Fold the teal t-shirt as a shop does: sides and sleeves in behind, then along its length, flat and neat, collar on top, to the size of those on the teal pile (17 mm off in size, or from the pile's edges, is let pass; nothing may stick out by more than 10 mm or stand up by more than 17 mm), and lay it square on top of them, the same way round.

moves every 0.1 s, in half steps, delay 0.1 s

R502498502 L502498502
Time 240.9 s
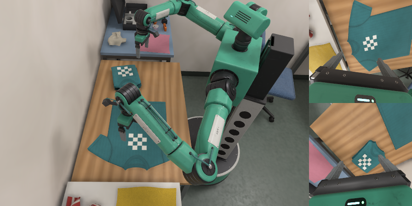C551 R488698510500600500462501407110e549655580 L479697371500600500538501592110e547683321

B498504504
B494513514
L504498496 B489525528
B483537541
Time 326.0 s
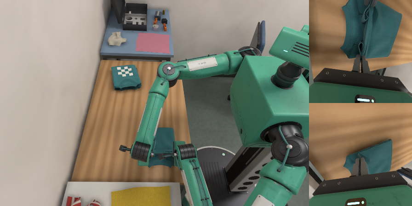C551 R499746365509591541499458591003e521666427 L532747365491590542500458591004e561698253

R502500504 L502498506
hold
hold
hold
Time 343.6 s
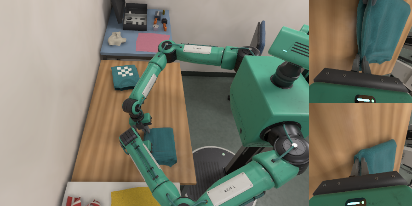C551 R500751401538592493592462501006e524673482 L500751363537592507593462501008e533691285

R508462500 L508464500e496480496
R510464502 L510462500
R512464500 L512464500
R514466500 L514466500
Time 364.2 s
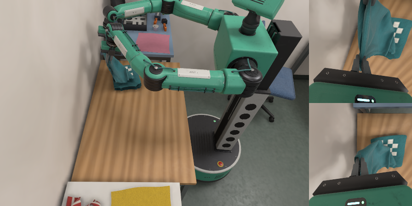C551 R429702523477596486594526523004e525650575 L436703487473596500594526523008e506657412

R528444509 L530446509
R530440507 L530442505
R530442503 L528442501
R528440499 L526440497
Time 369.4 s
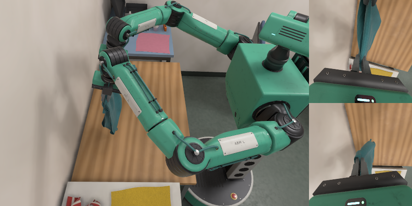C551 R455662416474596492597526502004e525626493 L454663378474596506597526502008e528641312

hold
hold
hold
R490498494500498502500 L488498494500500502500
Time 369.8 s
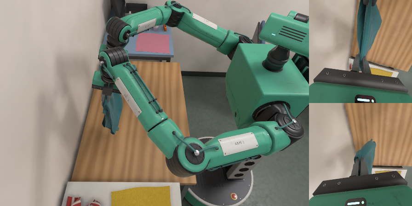C551 R455662416474596492597526502004e525626493 L454663379474596506597526502008e528641312

R474500487500498504500 L472498487500500504500
R457504481502496506500 L457502481500500504500
R451506478502496506500 L449506478500500506500
R453510476502494508500 L451510478500500508500
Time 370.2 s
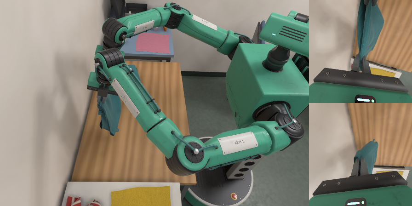C551 R450662414473596492596528504004e524627488 L449663376473596506596527502008e527641313

R461514477502494510500 L459514477500500508500
R473518485502494510500 L473516485500500508500
R486520490502494508500 L486520490498500508500
R500528496502492506500 L502528496
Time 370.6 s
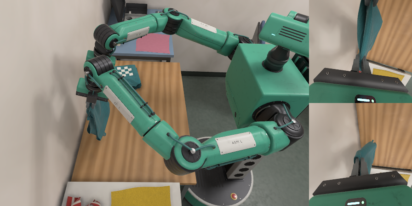C551 R441665409468595492594532509004e522629480 L440666372468595506595532502008e526643314

R514536498 L514536498
R526544497500494500500 L524544497e507524476
R532546495502494500500 L532546495
R536542497502494500500 L536542497
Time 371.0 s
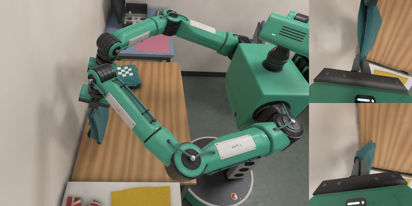C551 R441672408466594492593534512004e521633483 L440673371466594505594534502008e528647309

R538534497502494500500 L540534497
R542526501502494500500 L544526500
R548522502502494500500 L548522500
R552518502502494500500 L552520502
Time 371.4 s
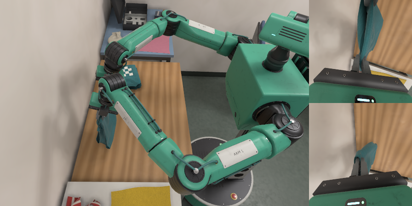C551 R450681407467594492592534518004e521635488 L449682370466594505594534502008e530652302

R554520504502494500500 L554520502502502500500
R550520502502494500500 L552522502
R546524502 L548524502500500500500e513508478
R544528502502496500500 L544528502e509510484
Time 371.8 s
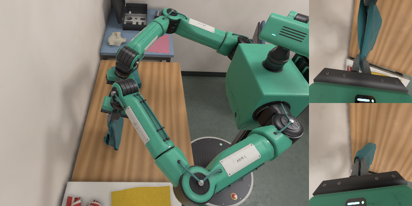C551 R460686407467594492591534522004e522636494 L459687370466594506594534502008e534656296

R542532503502494500500 L542530503e511514482
R542534501 L542534503e509520484
R542536501500496500500 L542536501
R540532503502496500500 L540534501
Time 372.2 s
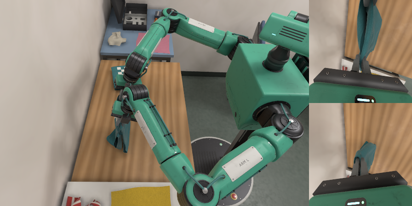C551 R468692407467594492591534525004e523638498 L467692370465594506594535502008e536658291

R542532503502496500500 L542530503
R544528502502494500500 L544528502
R546524502 L546524500
R548522502502496500500e502502508 L548522502
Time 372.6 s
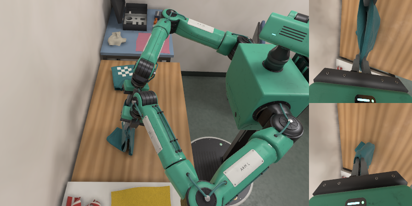C551 R477700408467594492590533528004e523640501 L476700370465594506594535502008e539662288

R548520500502496500500 L550520502
R548516500502494500500 L548518502
R544514502 L544514500
R536512503 L536510501
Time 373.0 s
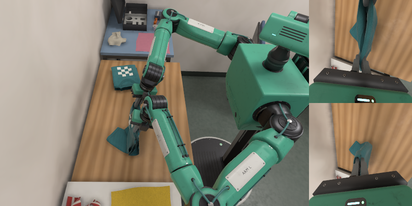C551 R486704408468594492589533531004e524640502 L486705371465594506594535502008e542665284

R528508501500498500500 L528508501500500498500
R516502501 L516502501
hold
L502498502
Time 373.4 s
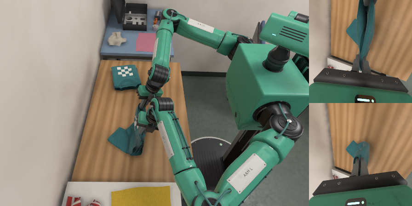C551 R492706408468594492589533532004e524641503 L491707371466594506594534502008e543666283

L502498502
hold
hold
hold
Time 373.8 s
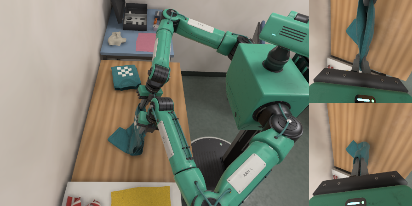C551 R492706408468594492589533532004e524641504 L491707371466594506594534502008e543666283

hold
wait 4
R508504502500498500500 L508504502
R516510501502496500500 L516510501
R524518501502496500500 L524518501
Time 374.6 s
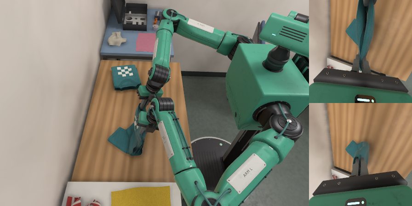C551 R493707408468594492589533533004e524641504 L492708371466594506594534502008e543666283

R530522501502496500500 L530522501
R534528501502496500500 L534526501e508506492
R534530501502494500500 L534528501e510512490
R534532501502494500500 L534530503e508516494
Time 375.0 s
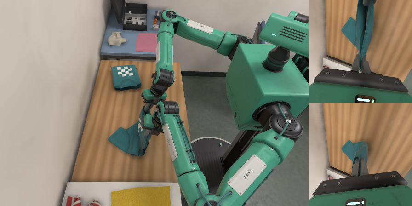C551 R499712408468595493588532536004e524643504 L498713371466594506594534502008e545668281

R534530503502494500500 L534532503
R536532503 L534532501
R534532503502496500500e498510496 L534530501
R532534501502494500500 L534532501
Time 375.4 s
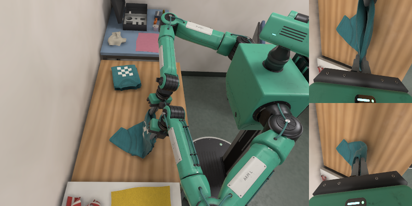C551 R505719408469595493586531539004e523646503 L504720371466594506594534502008e547671279

R532532501 L532534501
R532534501502496500500 L530532503
R532534501502494502500 L530532503
R530534501 L532534501
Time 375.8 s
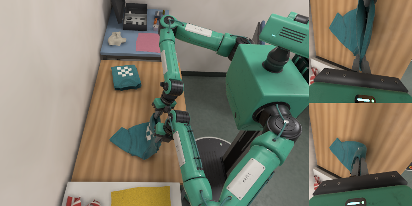C551 R512726408469595493585531543004e522649502 L511727371466594506594534502008e548676278

R530534503500496500500 L532534501
R530536503502494500500 L532534503502500502500e510514496
R530536503502494502500 L530534503e510512496
R530534501e498538494 L530534501500500502500e510520498
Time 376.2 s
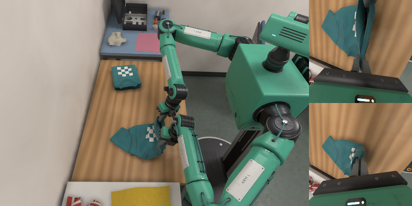C551 R517734409469595493583531546004e522654501 L517735371465594506594535502008e550679278

R532536501502496502500e500562500 L530534501
R530534501502496504500e502572506 L530532503500500504500
R530534503502496504500e506574504 L528532503
R532534503502496504500e508572504 L530534501500500504500
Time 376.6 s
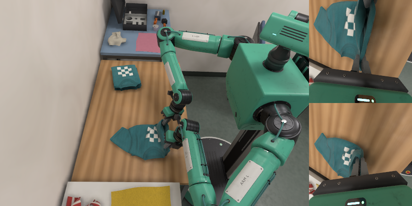C551 R523740408467594493582532548004e521665500 L522741371464593506593536502008e553684277

R530532503500496504500e512568504 L530530501500500504500
R528532501500496506500e514570504 L530530503500502504500
R528530501e516568503 L526526503500500504500
R524524501502498504500e514556500 L522522501500500504500
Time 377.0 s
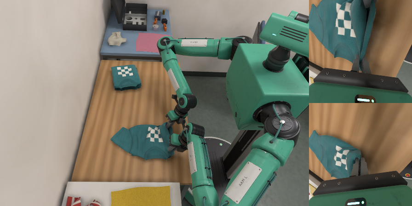C551 R529747409465593493579534550004e524679501 L528748371462592506592538502008e555689277

R516516503502498504500e512540502 L518514501500500504500
R510508502 L510508502
hold
hold
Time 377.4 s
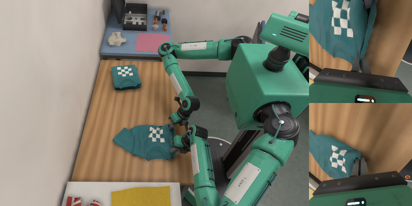C551 R532751409463592493578535552004e526688500 L531752372459591506591541502008e556692277

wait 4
R502500504
hold
hold
hold
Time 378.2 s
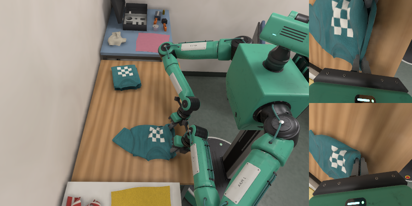C551 R532752409463593493578535552004e526688501 L531752372459591506591541502008e556692277

R500498500500500500512 L502498500500500500508
hold
Re506514506
R502496502
R502498502500500500506 L502498502500500500506
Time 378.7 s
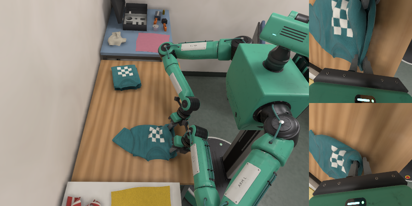C551 R532751409463593493578535552016e526689501 L531752371459591506591541502016e556692277

R504496502e504510504 L504496502
R506496500e508520504 L506494502
R512494502500500498500 L512494502498500498500
R518492501500498494500 L518492501498500494500
